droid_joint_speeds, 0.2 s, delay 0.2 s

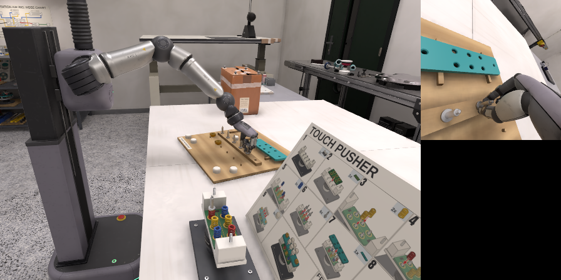R joints 113 -21 -28 77 16 -15 40, 628 -210 783, 0 1 -100, 77 -64 0, 0, tips 12 30 105, 13 47 106, 5 36 62, -8 34 55. Torso joints 684. Base. Camera 303 -1099 1220, 18 90 -39, 98 -19 2

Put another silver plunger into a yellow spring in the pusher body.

[0.30, 0.06, 0.09, 0.19, -0.04, -0.05, -0.14, 1.00, 0.000, 0.000, 0.000, 0.000, 0.000, 0.000, 0.000, 0.000, -0.006, 0.000, 0.000, -0.007, 0.000, 0.000, 0.000, 0.00]
